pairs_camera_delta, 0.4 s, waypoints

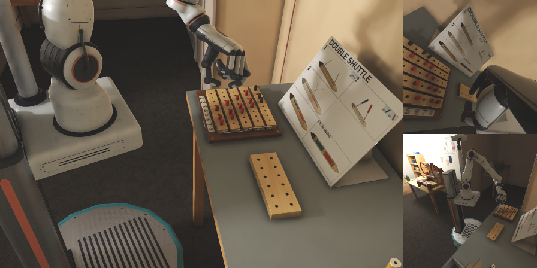R 69 -140 1156, -5 97 26, 97 11 -21, 9, tips 25 45 155, 25 89 157, 9 61 105, -14 57 94, -30 55 85. Camera 834, 2 -76 -66

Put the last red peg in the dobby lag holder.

done
